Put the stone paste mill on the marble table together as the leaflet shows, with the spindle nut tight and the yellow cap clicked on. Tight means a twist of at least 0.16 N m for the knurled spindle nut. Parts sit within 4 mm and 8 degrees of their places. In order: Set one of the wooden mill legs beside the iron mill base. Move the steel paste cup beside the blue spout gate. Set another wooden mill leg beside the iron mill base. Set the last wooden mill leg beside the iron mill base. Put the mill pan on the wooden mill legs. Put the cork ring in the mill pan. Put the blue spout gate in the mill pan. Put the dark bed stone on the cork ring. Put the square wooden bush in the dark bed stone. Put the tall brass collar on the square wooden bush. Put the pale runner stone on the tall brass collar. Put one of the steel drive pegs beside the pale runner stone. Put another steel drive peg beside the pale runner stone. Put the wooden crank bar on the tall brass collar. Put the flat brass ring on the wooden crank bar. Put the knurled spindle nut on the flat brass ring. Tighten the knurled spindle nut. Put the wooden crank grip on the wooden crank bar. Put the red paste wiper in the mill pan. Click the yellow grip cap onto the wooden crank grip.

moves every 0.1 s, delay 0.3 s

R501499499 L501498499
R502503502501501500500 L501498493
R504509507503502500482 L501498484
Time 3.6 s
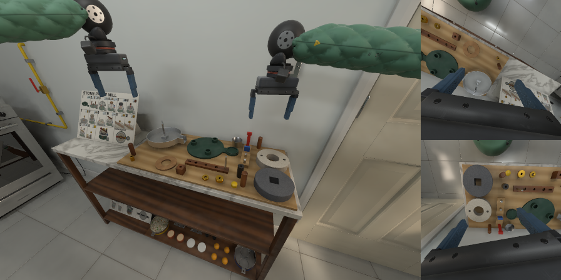C530 R550545365500600500400500506110e660508306 L417530379500600500400500506110e332496287

R507517515506503500500 L501497471
R510524525508505499484 L502495458e489507484
R512529532508505499500 L502494450e487508479
R513532536508505499486 L501494446e486511478
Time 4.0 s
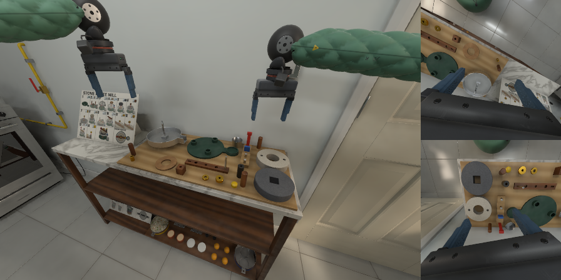C530 R551550369500600504400500509092e661511306 L417530372500600500400500506110e329498284

R515531538509506499500 L501495446e485519484
R515531539509506499484 L502495445e485524488
R514531539509505498500 L502495445e487520486
R515531538509505498494 L501495446e489514483
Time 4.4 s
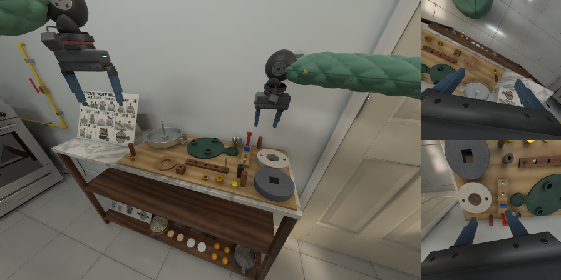C530 R556563385503599516401500517062e661517309 L417528350500600501400500506110e322504273

R515529538509505498500 L502494445e490514484
R515527536509506498500 L502495447e491518490
R512521530508505498500 L501496457e493516494
R509515522506504499500 L501496469
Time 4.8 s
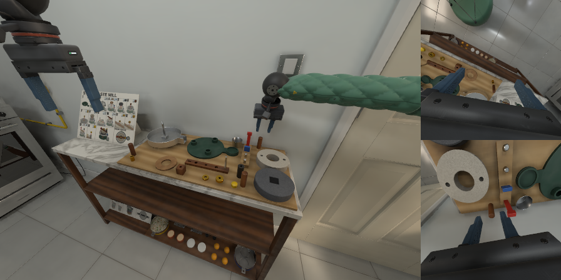C530 R563578402507596528403500525040e661523312 L418527326500600501400500506110e316513265

R505507512504502499500 L501497481
R503502504
hold
hold
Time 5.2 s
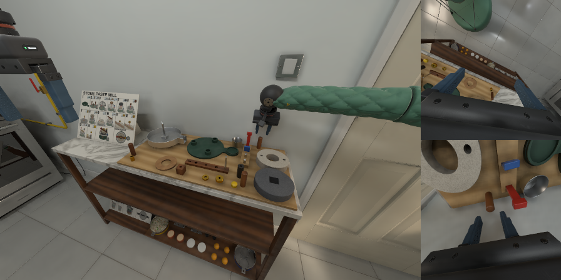C530 R566585413511593535405500530040e659526315 L418526312500600500400500506110e313518262

hold
hold
L502498498
R501497498 L503497497
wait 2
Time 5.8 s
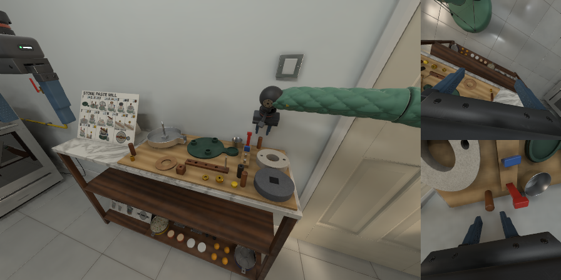C530 R566585413512593536405500530040e659526315 L418526312500600500400500506110e313518262

L501498499
hold
R501499499
R501505499
R500514499
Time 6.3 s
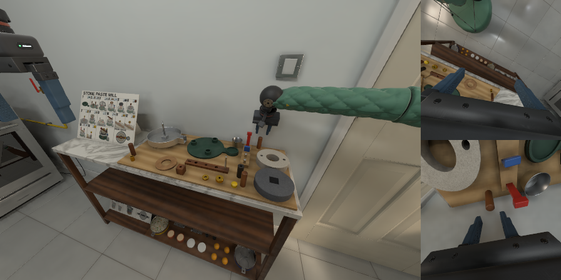C530 R566585413512593536405500530040e659526315 L419525312500600500400500506110e314518262

R500521499e497508506
R500525500e497508506
R501522499
R501518498
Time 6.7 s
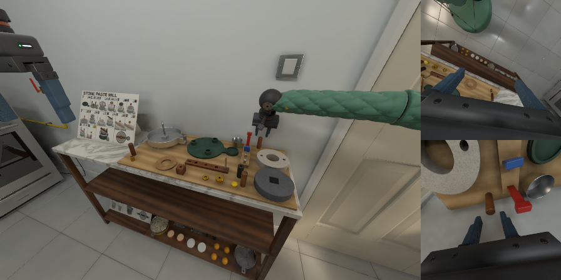C530 R566589413512593536405500531040e659527316 L419525312500600500400500506110e314518262

R501510499
R500502499
hold
R501498499500500500460
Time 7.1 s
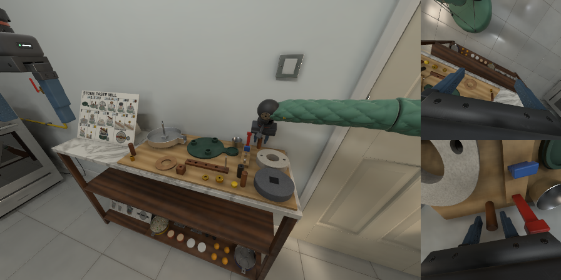C530 R566599413512593536405500531040e659531317 L419525312500600500400500506110e314518262

R501499499
hold
hold
hold
hold
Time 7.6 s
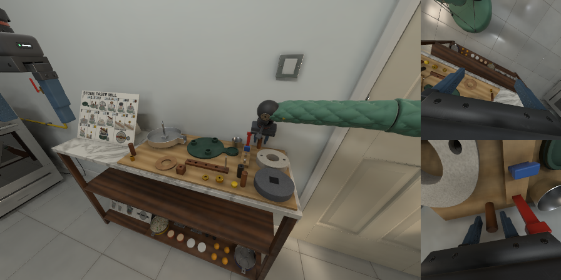C530 R566599413512593536405500531027e659531317 L419525312500600500400500506110e314518262

R501497499
R500490499
R499480499
R497466498
R494455497
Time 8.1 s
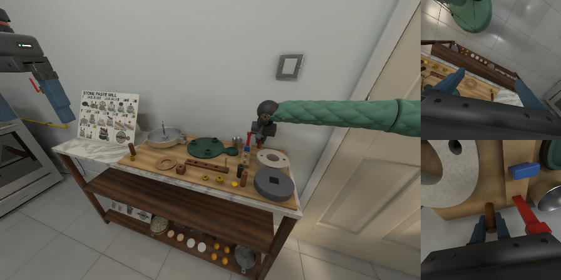C530 R566598413512593536405500531021e659530317 L419525312500600500400500506110e314518262

R487450497e489480505
R480450498e483476509
R469457500e476477516
R459469502e469482523
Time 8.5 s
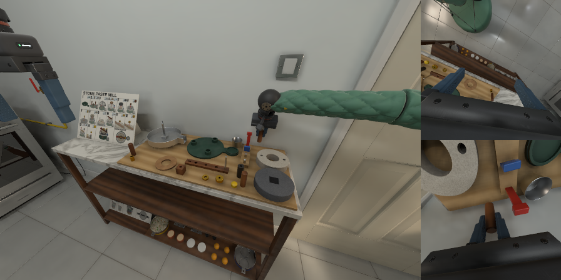C530 R564585412512593536405500531021e658526316 L418525312500600500400500506110e313518262

R453484505e463489529
R450497507e460494531
R449509509501500501500e459499532
R452516510
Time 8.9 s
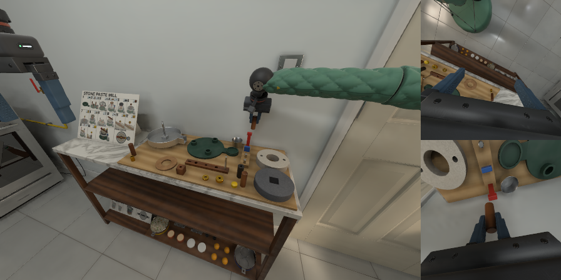C530 R548567413512593536405500531021e645514325 L419525312500600500400500506110e314518262

R454522511
R457526513
R460529515
R464530515
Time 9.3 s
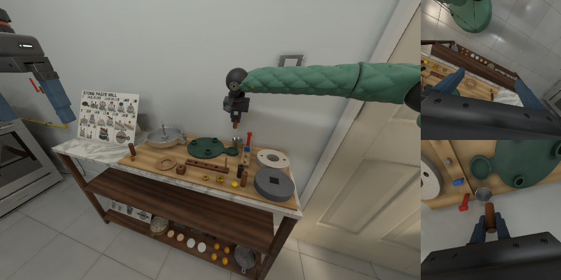C530 R529571417512593536405500531021e632514334 L419525312500600500400500506110e314517262

R475525512
R485518508e479510512
R494508504e487506507
hold
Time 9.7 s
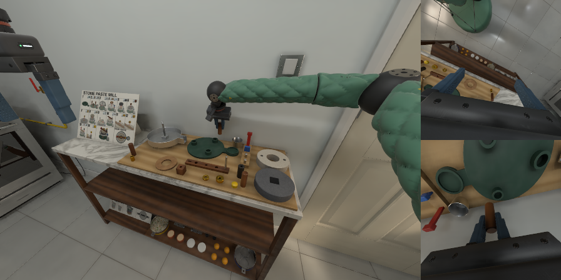C530 R509585424512593536405500531021e614521346 L419525311500600500400500506110e314517262

hold
hold
R501499499
R501501498
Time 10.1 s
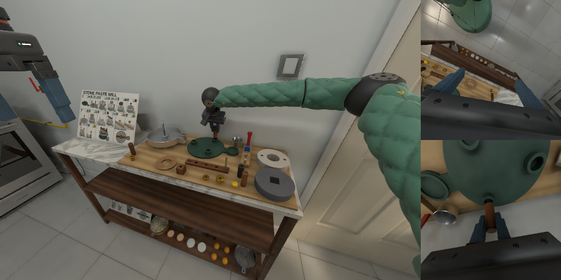C530 R507588425511593536405500531021e612521347 L419525311500600500400500506110e314517262

R501503498501500499500
R501504498
R500503498
R501504499
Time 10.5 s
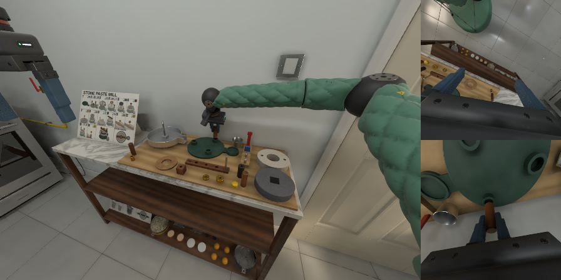C530 R507590425512592537405500531021e612522348 L419525311500600500400500506110e314517262

R501504499
R501504499
R501506499
R501505499
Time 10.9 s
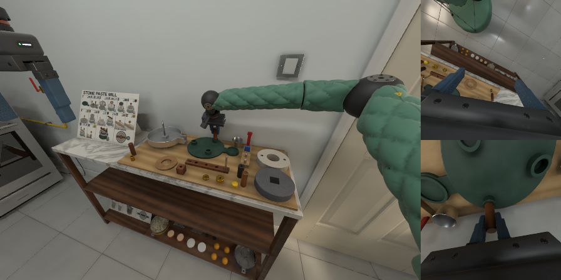C530 R507592425512592537405500531021e612522348 L419525311500600500400500506110e314517262

R501504499
R501504499
R501504499
R501504499
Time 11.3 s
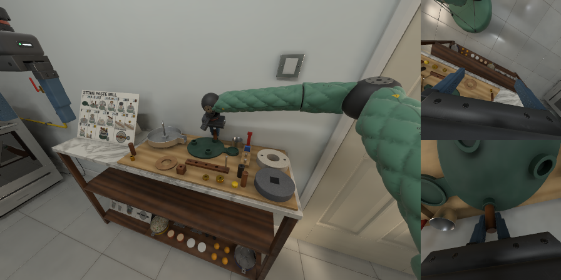C530 R506594425512592537405500531021e612524348 L419525311500600500400500506110e314517262

R501503499
hold
hold
R501499499
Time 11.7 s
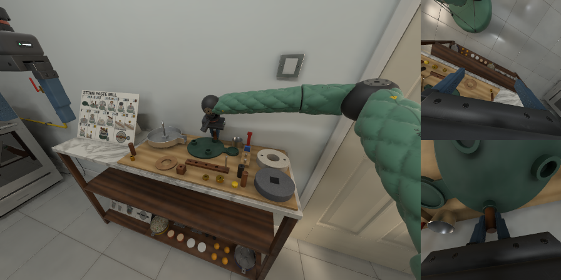C530 R506596425512592537405500531021e612525349 L419525311500600500400500506110e314517262

hold
hold
hold
R501498499
hold
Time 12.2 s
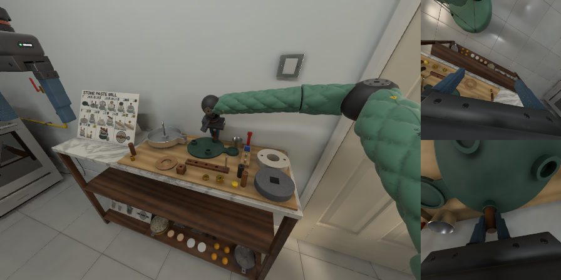C530 R506596425512592537405500531021e612525349 L419525311500600500400500506110e314517262

hold
hold
R501498499500500500513
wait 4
R501494499
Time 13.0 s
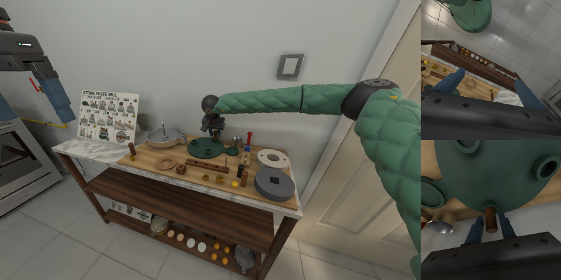C530 R507596425512592537405500531034e612525349 L419525311500600500400500506110e314517262

R501487499
R501480499
R501475498
R505476493
R512480488499501499494
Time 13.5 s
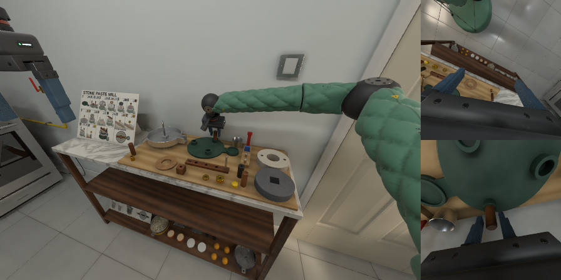C530 R507594425512592537405500531034e612524348 L419525311500600500400500506110e314517262

R526485485497501498500
R540490483496500497492
R547501489496500497500
R544513497496500497500e523508490
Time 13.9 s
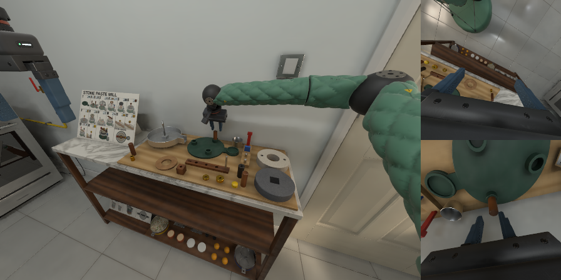C530 R510583422513592536405501531028e617518344 L419525311500600500400500506110e314517262

R532520503e512509496
R516519504499500498500e503511502
R507514502
hold
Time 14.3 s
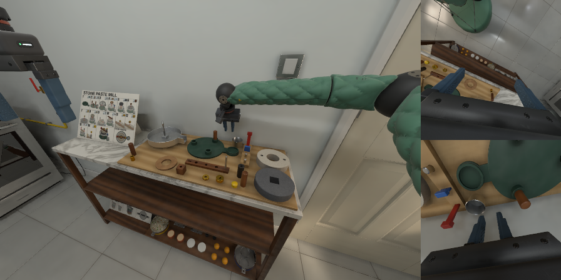C530 R528586419517594531405507531026e628520339 L419525312500600500400500506110e314517262

hold
hold
hold
R501504499
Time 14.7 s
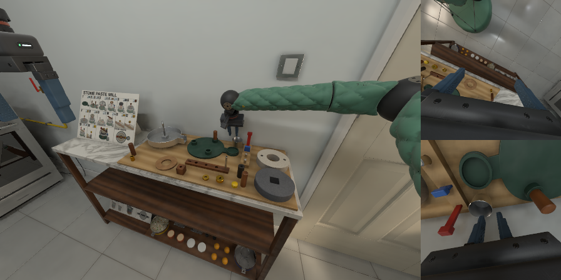C530 R531592420518594530405509531026e629522339 L419525311500600500400500506110e314517262

R501510499
R502516499
R501519499
R501517499
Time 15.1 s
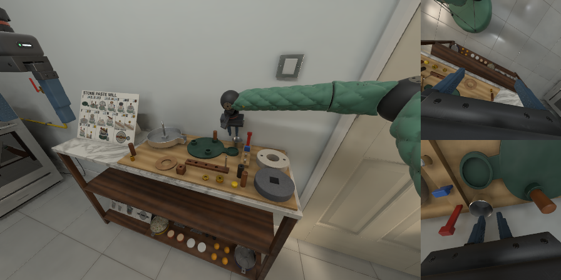C530 R531593420519594530405509531026e629523340 L419525312500600500400500506110e314517262

R501513498
R501506498
hold
hold
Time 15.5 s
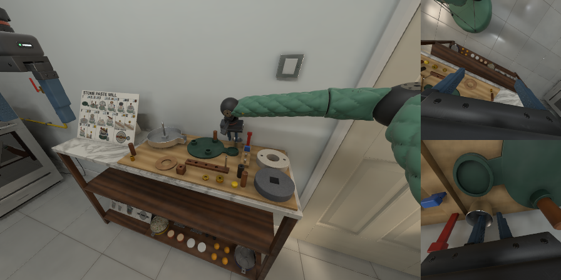C530 R531601420518594530405509531026e629527341 L419525311500600500400500506110e314517262

R501498500500500501474
hold
hold
hold
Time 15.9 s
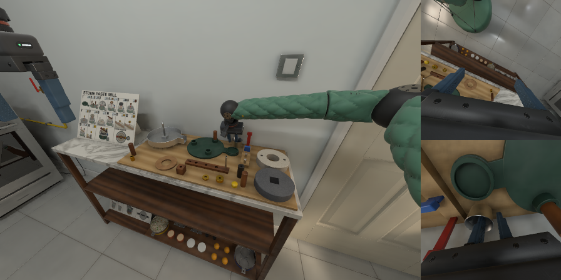C530 R531602420518594530405508531026e629528341 L419525311500600500400500506110e314517262

hold
hold
R500495498
R500489497
R498482492
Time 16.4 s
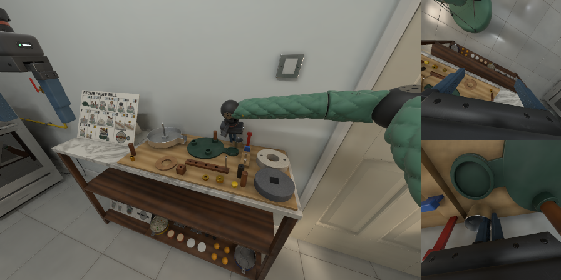C530 R531602420518594530405508531005e629528341 L419525311500600500400500506110e314517262

R494477484
R488478474e495487499
R483487465
R483497467
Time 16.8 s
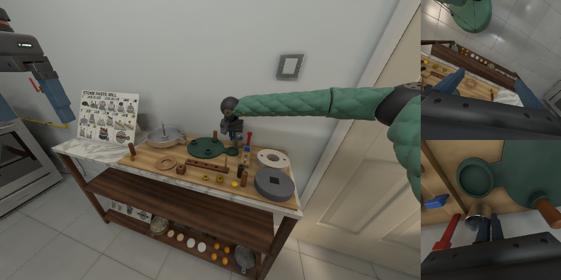C530 R530595417518594530405508531005e630524339 L419525311500600500400500506110e314517262

R489506479
R495508490
hold
hold
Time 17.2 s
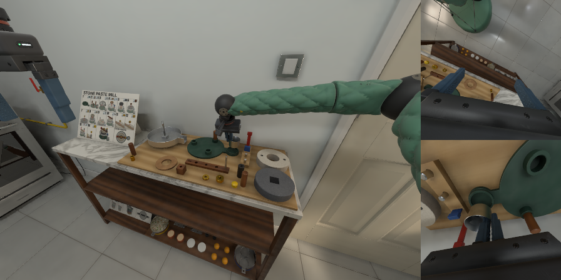C530 R523594405518594530405508531005e629521339 L419525312500600500400500506110e314517262

hold
hold
R500501499500500499500
R500504498
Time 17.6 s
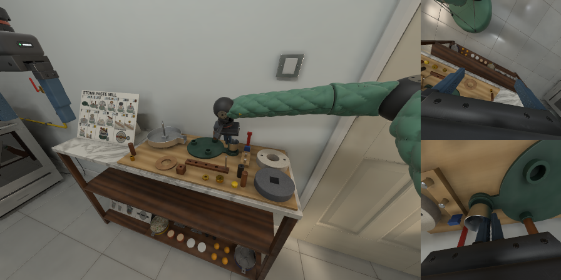C530 R523595404518594530405508531005e628522339 L419525311500600500400500506110e314517262

R500504498
R501504499
R501504499
R501504499
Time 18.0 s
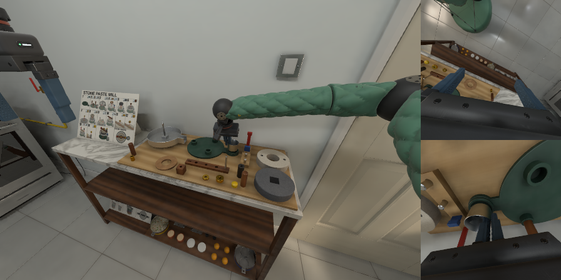C530 R522597403519594530405509531005e628522340 L419525312500600500400500506110e314517262

R501503499
R501503499
hold
hold
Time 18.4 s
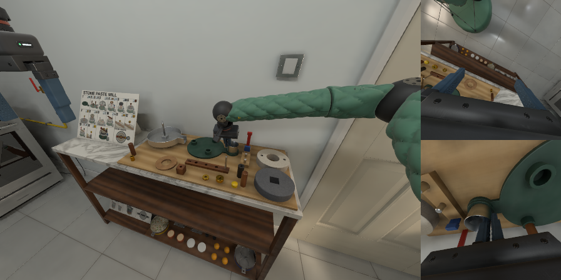C530 R523599403519594530405509531005e628524340 L419525312500600500400500506110e314517262

R501501499500500500513
hold
hold
R501500500
R501496500
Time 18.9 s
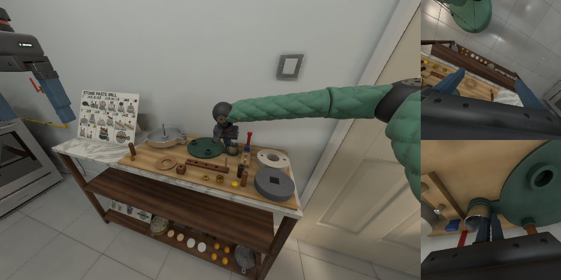C530 R523599403519594530405510531005e627524341 L419525312500600500400500506110e314517262

R501489499
R501482498
R501480496499500501500
R502480491498501501504
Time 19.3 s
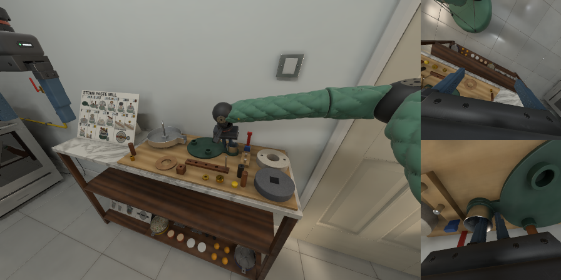C530 R523599403519594530405509531018e627523340 L419525312500600500400500506110e314517262

R504481478497504502500e506492494
R506481465495505504509e512493490
R507482456493506505500e516496488
R508484450493507505505e520498486
